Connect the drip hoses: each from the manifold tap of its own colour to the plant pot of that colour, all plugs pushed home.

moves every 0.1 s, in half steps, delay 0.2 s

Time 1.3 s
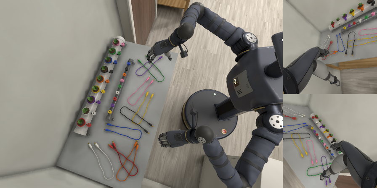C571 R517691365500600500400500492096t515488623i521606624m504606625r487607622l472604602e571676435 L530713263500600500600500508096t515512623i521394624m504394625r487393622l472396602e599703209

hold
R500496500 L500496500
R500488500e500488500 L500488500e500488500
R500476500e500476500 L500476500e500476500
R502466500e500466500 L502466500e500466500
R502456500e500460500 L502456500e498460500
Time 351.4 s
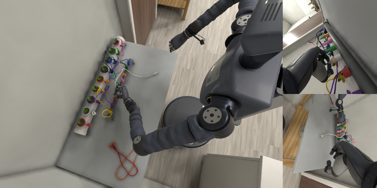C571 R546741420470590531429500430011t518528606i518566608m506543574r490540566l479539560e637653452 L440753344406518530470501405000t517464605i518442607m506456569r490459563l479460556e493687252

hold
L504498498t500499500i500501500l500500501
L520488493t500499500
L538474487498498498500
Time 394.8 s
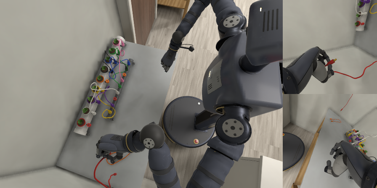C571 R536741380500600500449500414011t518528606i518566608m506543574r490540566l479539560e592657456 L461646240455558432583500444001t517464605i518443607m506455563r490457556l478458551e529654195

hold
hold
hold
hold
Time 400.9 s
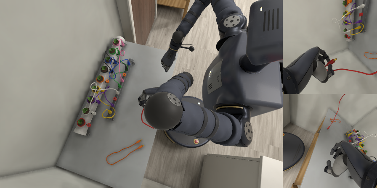C571 R536741380500600500449500414011t518528606i518566608m506543574r490540566l479539560e592657456 L494682292454543422586500450001t518465605i519443607m506455563r490457556l478458551e506602275

L449580538494534506500e469572521
L447572538494538506500e464582489
L445566536494538506500e463582465
L447560534496538506500e470574459
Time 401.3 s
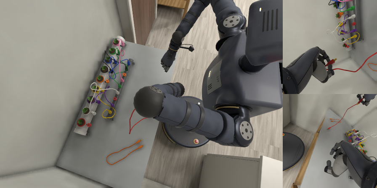C571 R536741380500600500449500414011t518528606i518566608m506543574r490540566l479539560e592657456 L483700299436537433573500431001t518465605i519443607m506455563r490457556l478458551e498618280

L451554534496538506500e476568451
L455550534496538506500e480566439
L457548534498538506500e485568432
L459546532498540508500e492564434
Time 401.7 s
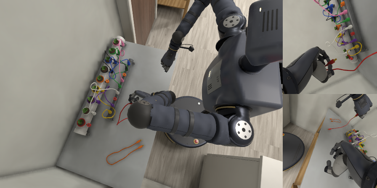C571 R535741380500600500449500414011t518528606i518566608m506543574r490540566l479539560e592657456 L472713307419532451551499414001t518465605i519443607m506455563r490457556l478458551e493634271

L461542531498540508500e496554438
Re498498500 L463540531498538508500e500548446
L465538531500538506500e504546450
L467538531500538506500e506544448
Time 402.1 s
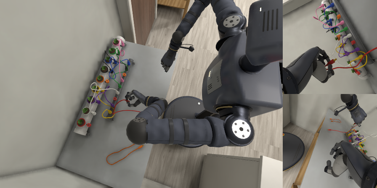C571 R535741380500600500449500414011t518528606i518566608m506543574r490540566l479539560e592657456 L464723316407527475525500403001t518465605i519443607m506455563r490457556l478458551e492646259

L467534529500538508500e508542452
L469536525500538508500e510544458
L469538521502540508500e514550455
L469542517502538506500e517554461
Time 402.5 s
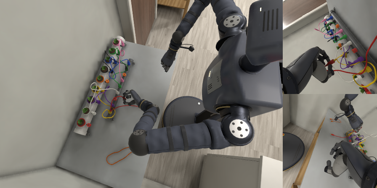C571 R536741380500600500449500414011t518528606i518566608m506543574r490540566l479539560e592657456 L457732323402522502498500400001t518465605i519443607m506455563r490457556l478458551e494656250

L466552513500532506500e519562473
L458556514500524504500e518564493
L447548516e516560507
L439530518502504500500e515550513
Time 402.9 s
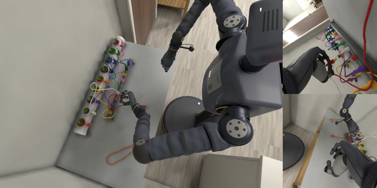C571 R536741380500600500449500414011t518528606i518566608m506543574r490540566l479539560e592657456 L451742328405518526473500404001t518465605i519443607m506455563r490457556l478458551e497669245

L442516514e511538514
L454506512e507526514
L468502509e504516512
L480502505e504510508
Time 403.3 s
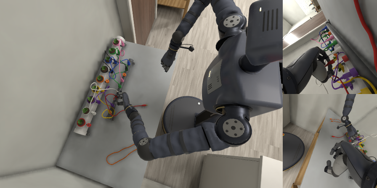C571 R536741380500600500449500414011t518528606i518566608m506543574r490540566l479539560e592657456 L439749332406518530470500405001t518465605i519443607m506455563r490457556l478458551e500678248

L490502502
L498504500
L500504500
hold
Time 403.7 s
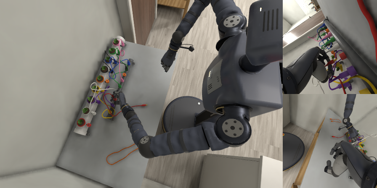C571 R536741380500600500449500414011t518528606i518566608m506543574r490540566l479539560e592657456 L436749333406518530470500405001t518465605i519443607m506455563r490457556l478458551e500679250

L500500500
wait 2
L498506500
L498514500
L498514500
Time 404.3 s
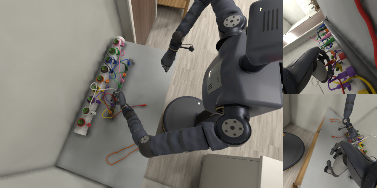C571 R536741380500600500449500414011t518528606i518566608m506543574r490540566l479539560e592657456 L436750333406518530470500405001t518465605i519443607m506455563r490457556l478458551e500680250

L498510500e506514502
L502508500e508514496
L504506498e508512492
L504504496
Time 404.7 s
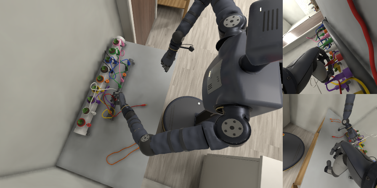C571 R536741380500600500449500414011t518528606i518566608m506543574r490540566l479539560e592657456 L435753333406518530470500405001t517464605i519443607m506455563r490457556l478458551e502683251

L502504494
L504506496
L504506496498500500500
L504506494
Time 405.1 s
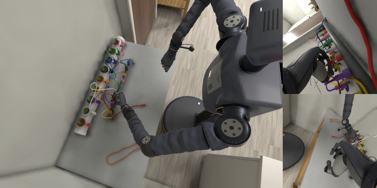C571 R536741380500600500449500414011t518528606i518566608m506543574r490540566l479539560e592657456 L436753333406517530470501405001t517464605i519443607m506455563r490457556l478458551e502683250

L502508492
L502510496
L502510500
hold
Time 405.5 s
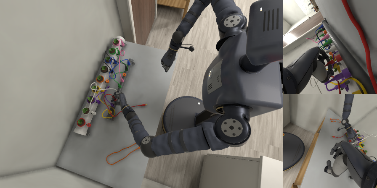C571 R536741380500600500449500414011t518528606i518566608m506543574r490540566l479539560e592657456 L436753333406517530470500405001t517464605i519443607m506455563r490457556l478458551e502684250

hold
hold
L506510494
L508512492
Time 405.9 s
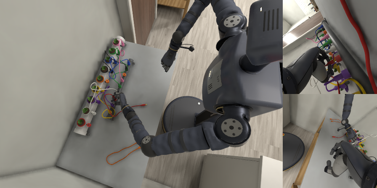C571 R536741380500600500449500414011t518528606i518566608m506543574r490540566l479539560e592657456 L436753333406517530470500405001t517464605i519443607m506455563r490457556l478458551e502684250

L504514496
L500514498
hold
L504514494
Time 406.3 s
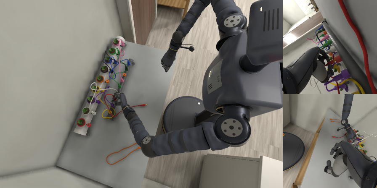C571 R536741380500600500449500414011t518528606i518566608m506543574r490540566l479539560e592657456 L437754333406517530470500405001t516464605i519443607m506455563r490457556l478458551e503684251

hold
hold
hold
L504512490500508500500
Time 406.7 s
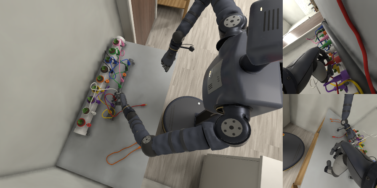C571 R536741380500600500449500414011t518528606i518566608m506543574r490540566l479539560e592657456 L437754333406517530470500405000t516464605i519443607m506455563r490457556l478458551e503685251

L504512488500512500500
L498512494498496500500
L494512500498478498500
L500512498498488498500
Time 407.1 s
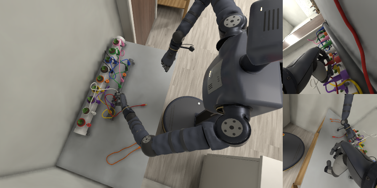C571 R536741380500600500449500414011t518528606i518566608m506543574r490540566l479539560e592657456 L437754333407516534466501406001t516464605i519443607m506455563r490457556l478458551e503685251

L504512492498506500500t504484492
hold
L502512492498504498500
hold
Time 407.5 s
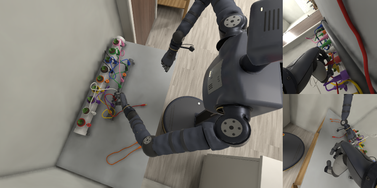C571 R536741380500600500449500414011t518528606i518566608m506543574r490540566l479539560e592657456 L437754333406516529471501404001t516464605i519443607m506455563r490457556l478458551e503685250

hold
hold
L502508494t502492497i502509495
L502504494t499500500i500501500
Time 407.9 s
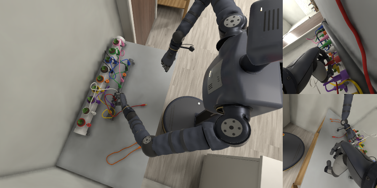C571 R536741380500600500449500414011t518528606i518566608m506543574r490540566l479539560e592657456 L437754333406517530470501405001t516464606i519443607m506455563r490457556l478458551e503685250

L502500494t500501500i500499500
L500496496t500503500i500498499
L502484500t500503501
L504474504t500502500
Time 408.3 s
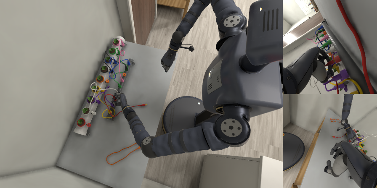C571 R535741380500600500449500414011t518528606i518566608m506543574r490540566l479539560e592657456 L437754332406518530470500405004t516466606i518440608m506455563r490457556l478458551e503684249

L504478504t500501499
Li499498501m500501505r500502503l500501501
Lt501500500m500501506r500502506l501502505
Lt501496501i500503501m500501511r500502510l501502509
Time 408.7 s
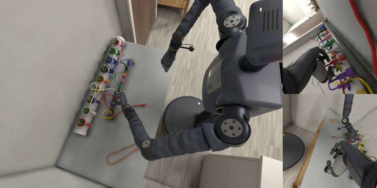C571 R536741380500600500449500414011t518528606i518566608m506543574r490540566l479539560e592657456 L438750333406518530470500405006t516468606i518439607m506455564r490458556l478459551e502682247

hold
Lt501496500i501505500
Lt500497500i500505500l500500501
Li500505500
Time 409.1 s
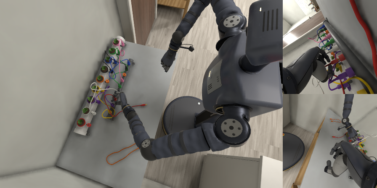C571 R536741380500600500449500414011t518528606i518566608m506543574r490540566l479539560e592657456 L438750333406518530470500405001t517465607i518442608m506456574r490460566l479461560e502682247

Lt500498500i500505500
Lt500502500i500501500
Lt501494496i502507496m500500498r500500499l500500499
L500502500t501490495i502510494m500500497r500500497l500500497
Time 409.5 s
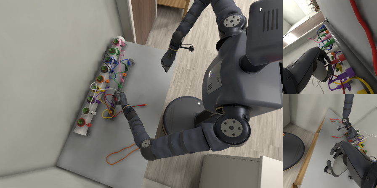C571 R536741380500600500449500414011t518528606i518566608m506543574r490540566l479539560e592657456 L438750333406518530470500405000t517464607i519446609m506456574r490460566l479461560e502682247

L498508498t501492496i501508495m500500497l501500497
L500516496m500500497r500500497
L500516496t501492496i501509495m500500497r500499498l500499498
L500516496t502491495m500500497r500499498
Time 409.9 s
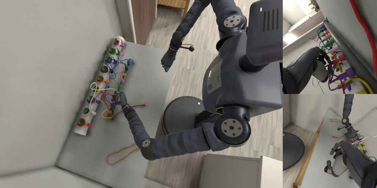C571 R536741380500600500449500414011t518528606i518566608m506543574r490540566l479539560e592657456 L437751333406517530470500405000t516463606i519446608m507456571r490460563l479461557e502683248

Li502510494r500499498l500499498
Lt503490495i502511493m500500498r500499498
hold
Lt502489494i501513492l500500499
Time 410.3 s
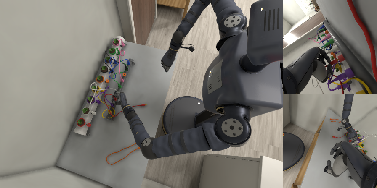C571 R536741380500600500449500414011t518528606i518566608m506543574r490540566l479539560e592657456 L437751333406517530470500405000t517463606i520446609m507456568r490459561l479460555e502683248

L502516494t502488493i501513491m500500499r500500499
L504522490
L506526490t503487493i502514491
L508530488t503486492i503515490m500500499r499499499l500500499
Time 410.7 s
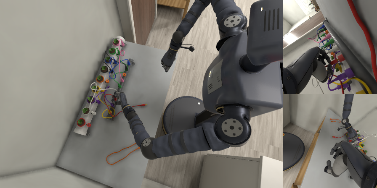C571 R536741380500600500449500414011t518528606i518566608m506543574r490540566l479539560e592657456 L437751333406516530470501405000t516463606i519446609m507456567r490459559l478460554e503684248

L508536488
L504538490t504485491i504517489r500499499
L500536494
L500532492t504484490i504518487m500499499r500500499l501499499
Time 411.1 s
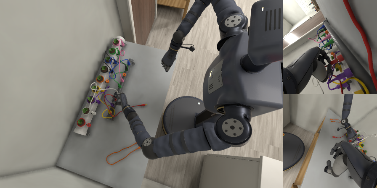C571 R536741380500600500449500414011t518528606i518566608m506543574r490540566l479539560e592657456 L438752332406516530470501405000t516462606i519446609m507456566r490458558l478459553e503685248

L500530492
Lt504483489m500499498r500500499l500499499
Lt504482488i504519486r500499499
hold
Li505520485r500499499
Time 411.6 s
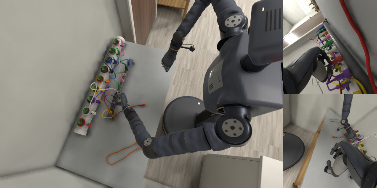C571 R536741380500600500449500414011t518528606i518566608m506543574r490540566l479539560e592657456 L438753332406516530470501405000t516462606i519446609m507455564r490457557l478458552e503685249

L500526492
L500514496
L500500498m500500499l500500499
L500498500t503487492i503514490m500500502r500501501l501501501
Lt502497498i501502496m500502507r500501503l501503503
Lt501505501i499493498m500500507r500502506l501502507
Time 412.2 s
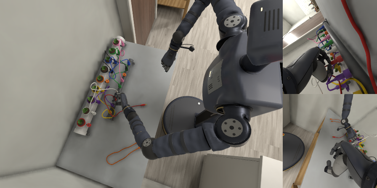C571 R535741380500600500449500414011t518528606i518566608m506543574r490540566l479539560e592657456 L438752332406518530470500405000t516462606i519446609m507455563r490457557l478458551e503684247

Lt501507502i499491499m500500504r500501504
Lt501508501i499492500m500500502l500500504
L500500500t500503500i499497501m499500502r500500502
Lt500500499m499501504l500500502
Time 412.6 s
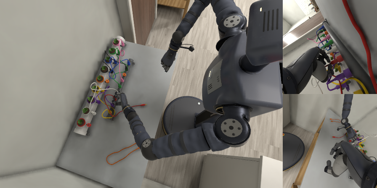C571 R536741380500600500449500414011t518528606i518566608m506543574r490540566l479539560e592657456 L438752332406518530470500405004t517467607i518439607m507456570r490459562l479461558e503684247

L504498498m500500502r500500502
L520488493m500500502r500500502
L536478489500498500500i500501500
L538472487500486498500r500501501e508492458
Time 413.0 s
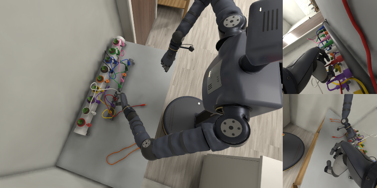C571 R536741380500600500449500414011t518528606i518566608m506543574r490540566l479539560e592657456 L439752332406518530470500405006t518468607i518437608m506457573r490459564l478461560e503683245

L530470491500472494500t500504500i500497500m500500501r500501501e509498470
L522472495498466490500
L518476497498466488500t500503500
L516476495500466488500
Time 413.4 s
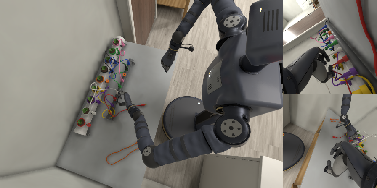C571 R536741380500600500449500414011t518528606i518566608m506543574r490540566l479539560e592657456 L446746329404521517483501401008t518470606i518436608m506456574r490460566l478461560e505682238

L516474495499466486500
L516470495499466484500
L516468495501466484500
L520470495503468482500e491490516
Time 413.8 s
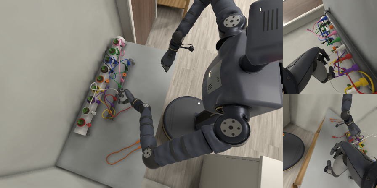C571 R536741380500600500449500414011t518528606i518566608m506543574r490540566l479539560e592657456 L449741328405530493508500400011t518472606i518435608m506456574r490460566l478461560e504682240

L526474495505470480500e491490516
L532480493507472478500
L540488492509474476500
L544498492509476474500
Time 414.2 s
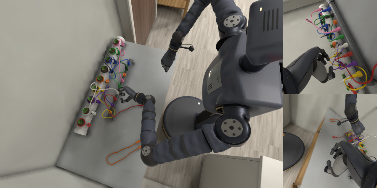C571 R536741380500600500449500414011t518528606i518566608m506543574r490540566l479539560e592657456 L455735326414544473530500405011t518472606i518434608m506456574r490460566l478461560e502680242

L546508494511480472500
L546514494515484471500
L544518494517490469500
L542524492517496467500e507500478
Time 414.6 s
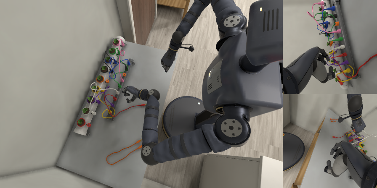C571 R536741380500600500449500414011t518528606i518566608m506543574r490540566l479539560e592657456 L464736324430562465545500411011t518472606i518434608m506456574r490460566l478461560e504683242

L540526492517500467500e509498472
L536524495517504469500e511498468
L534526497517508469500
L532526497515512469500
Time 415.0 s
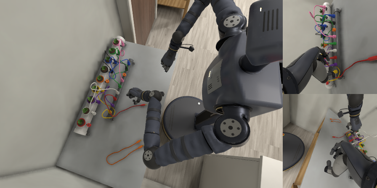C571 R536741380500600500449500414011t518528606i518566608m506543574r490540566l479539560e592657456 L474742323448580472548500412011t518472606i518434608m506456574r490460566l478461560e506683236

L528526495513514469500
L524524495513516469500
L522526497513518469500
L520526497511520470500
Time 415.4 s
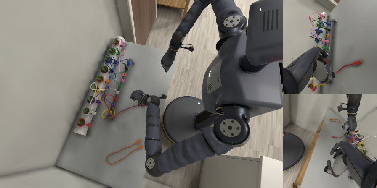C571 R536741380500600500449500414011t518528606i518566608m506543574r490540566l479539560e592657456 L481748323465592485540500408011t518472606i518434608m506456574r490460566l478461560e508681229

L518526497509522470500
L514524499509522472500
L512526500507522474500
L510528500505518478500
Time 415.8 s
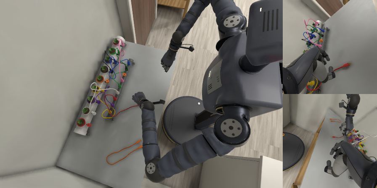C571 R536741380500600500449500414011t518528606i518566608m506543574r490540566l479539560e592657456 L486754323485599496525500403011t518472606i518434608m506456574r490460566l478461560e506676227

L508528500503514482500e477472527
L508528500e487488521
L504524498
L504516498
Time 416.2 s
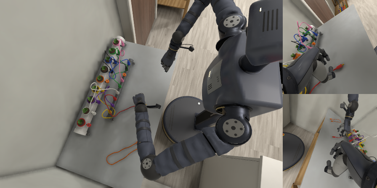C571 R536741380500600500449500414011t518528606i518566608m506543574r490540566l479539560e592657456 L489760323499600500513500401011t518472606i518434608m506456574r490460566l478461560e502670232

hold
L500502500
hold
hold
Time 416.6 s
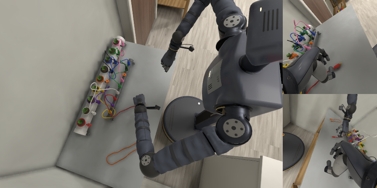C571 R536741380500600500449500414011t518528606i518566608m506543574r490540566l479539560e592657456 L489762323500600500513500401011t518472606i518434608m506456574r490460566l478461560e502671232

hold
L494522498500498500500
L490544498
L492554498
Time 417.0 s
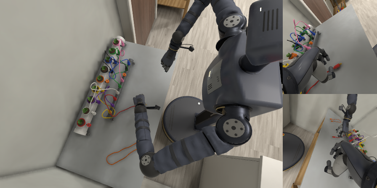C571 R536741380500600500449500414011t518528606i518566608m506543574r490540566l479539560e592657456 L489764323500600500513500401011t518472606i518434608m506456574r490460566l478461560e502672233

L496548500
L498538500
L500528500
L500518500
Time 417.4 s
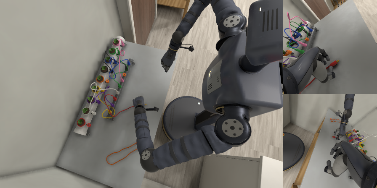C571 R535741380500600500449500414011t518528606i518566608m506543574r490540566l479539560e592657456 L488774322500600500514500401011t518472606i518434608m506456574r490460566l478461560e503677237

L500514500
hold
hold
Lt500496500i500504500
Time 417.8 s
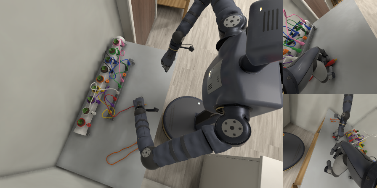C571 R536741380500600500449500414011t518528606i518566608m506543574r490540566l479539560e592657456 L487777323500600500514500401011t518472606i518435608m506456574r490460566l478461560e503679239

Lt500495500i500505500
hold
Lt500497500i500505501
hold
Lt500498500i501505500
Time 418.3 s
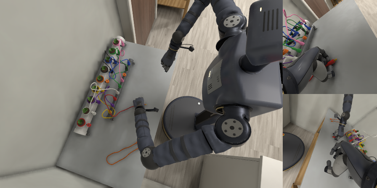C571 R536741380500600500449500414011t518528606i518566608m506543574r490540566l479539560e592657456 L487777323500600500514500401004t518467607i518439607m506457574r490460566l478461560e503679239

Lt501496497i501505497m500500499r500500499l500500499
Lt501489493i502511493m500500497r500500497l501500497
Lt502483489i503516489
Lt502484491m500500497r500500497
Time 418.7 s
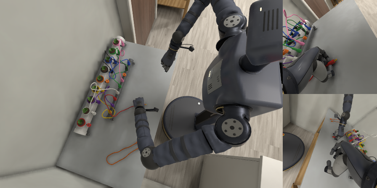C571 R536741380500600500449500414011t518528606i518566608m506543574r490540566l479539560e592657456 L487777323500600500514500401002t518466606i518442607m506457574r490460565l478461559e503679238

Lt502483491i503517490m500500497r500500497l501500497
Li503517490m500500497
Lm500500497r500500497
L500498500m500500497r500500497l500500498
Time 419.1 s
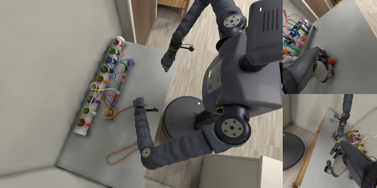C571 R536741380500600500449500414011t518528606i518566608m506543574r490540566l479539560e592657456 L487777322500600500514500401000t517464605i520443607m506456570r490460561l479461556e503679238

L500490500
L498478498500498500500m500500497r499499498l500500498
L494464496498494506500
L490452492498492512500
